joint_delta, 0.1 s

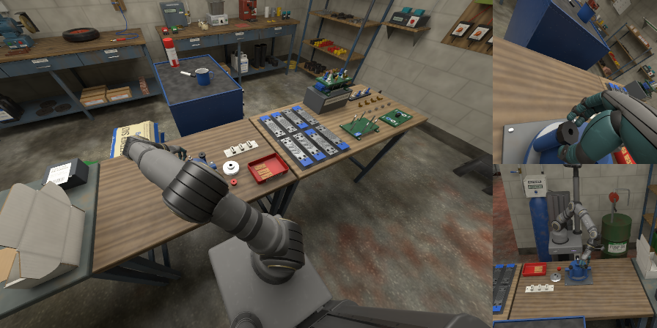R joints -56 36 -32 83 -21 60 89, 526 185 130, 0 0 -100, 65 -76 0, 35, tips 8 16 104, 21 62 105, 4 65 105. Torso joints 513. Base. Camera 8 126 659, 56 -28 -78, -45 -89 0

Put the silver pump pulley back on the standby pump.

R500500500500500500499506t504497500i500505500m501501500 B500500500
